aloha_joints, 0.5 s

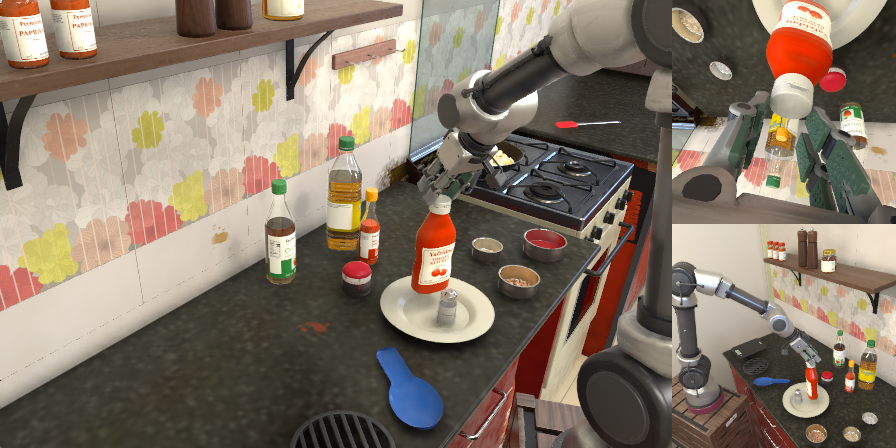R joints 50 4 122 0 20 0, 549 -536 272, 35 -43 -83, 77 64 -1, 39. Camera 522 514 747, 19 -86 -48, -97 -23 3
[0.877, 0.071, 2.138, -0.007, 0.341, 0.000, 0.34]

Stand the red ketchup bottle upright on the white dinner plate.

[0.874, 0.112, 2.209, -0.017, 0.230, 0.013, 0.25]
